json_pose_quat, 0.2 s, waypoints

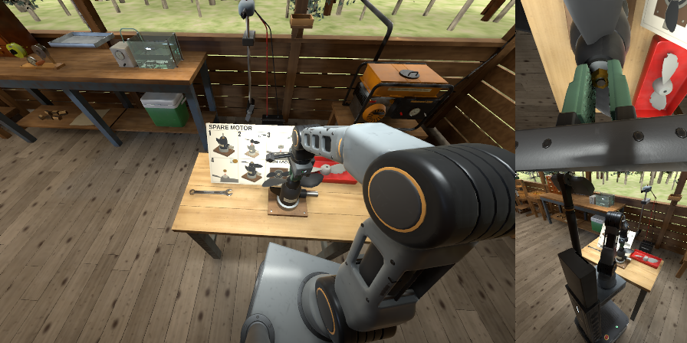R 412 163 230, 1 1 -100, 90 43 1, 17. Base. Head 17 53. Camera 11 188 752, 57 18 -80, 29 -96 0
{"arm": {"position": [0.412, 0.163, 0.230], "rotation": [0.003, 0.535, 0.845, 0.005], "gripper": 0.017}, "base": [0.000, 0.000, 0.000], "head": [0.296, 0.927]}

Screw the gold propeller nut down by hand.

{"arm": {"position": [0.411, 0.163, 0.230], "rotation": [-0.002, 0.729, 0.684, 0.004], "gripper": 0.012}, "head": [0.294, 0.926]}
